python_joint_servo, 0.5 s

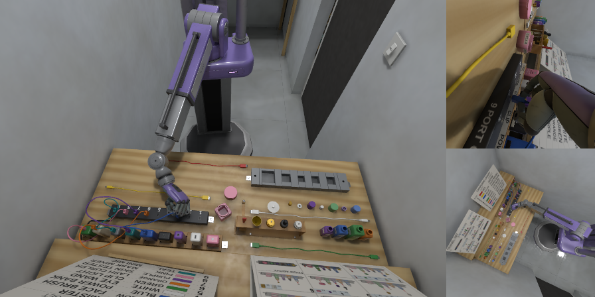R joints 24 68 149 81 -42 -164, 779 -181 49, 80 -27 -53, 37 93 8, 0, tips 16 38 103, 19 56 103, 7 33 70, -8 28 64, -17 31 56. Torso joints 692. Base. Camera 1032 -8 891, -55 4 -83, 9 100 -2
arm.servo_j([0.413, 1.191, 0.149, 1.410, -0.734, -2.858])
arm.gripper.move(0.000)
arm.move_thumb(0.016, 0.038, 0.103)
arm.move_index(0.019, 0.056, 0.103)
arm.move_middle(0.007, 0.033, 0.070)
arm.move_ring(-0.008, 0.028, 0.064)
arm.move_little(-0.017, 0.031, 0.056)
torso.move(0.692)
base.move(0.000, 0.000, 0.000)

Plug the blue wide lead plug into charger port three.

arm.servo_j([0.406, 1.178, 0.149, 1.431, -0.700, -2.875])
arm.move_thumb(0.022, 0.058, 0.089)
arm.move_index(0.024, 0.036, 0.087)
arm.move_ring(-0.008, 0.028, 0.063)
arm.move_little(-0.016, 0.031, 0.058)
